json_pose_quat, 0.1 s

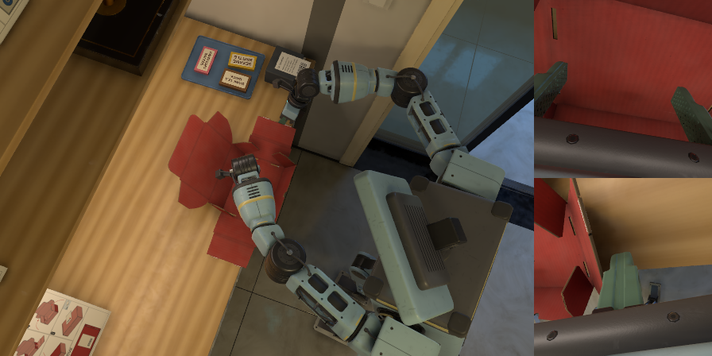R 606 -282 84, 17 38 -91, 14 -92 -36, 0. L 586 -25 50, -10 -2 -100, 14 -99 0, 110. Base. Camera 392 440 1591, 10 -33 -94, -88 -47 7
{"right": {"position": [0.606, -0.282, 0.084], "rotation": [0.188, -0.976, -0.053, -0.098], "gripper": 0.000}, "left": {"position": [0.586, -0.025, 0.050], "rotation": [0.005, 0.996, 0.069, -0.049], "gripper": 0.110}, "base": [0.000, 0.000, 0.000]}

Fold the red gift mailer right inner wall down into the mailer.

{"right": {"position": [0.606, -0.286, 0.080], "rotation": [0.180, -0.977, -0.053, -0.098]}, "left": {"position": [0.583, -0.018, 0.093], "rotation": [0.004, 0.999, 0.005, -0.045]}}
